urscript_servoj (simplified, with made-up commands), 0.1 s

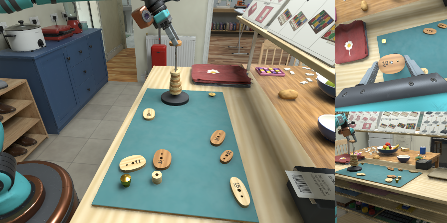R joints -26 9 80 -19 66 -142, 795 278 284, 51 -8 -86, -16 -99 0, 71. Camera 717 -580 461, 5 85 -52, 100 -5 0
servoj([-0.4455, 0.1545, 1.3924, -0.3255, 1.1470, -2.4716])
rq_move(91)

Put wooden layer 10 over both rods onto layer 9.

servoj([-0.4452, 0.1535, 1.4075, -0.3275, 1.1335, -2.4664])
rq_move(113)
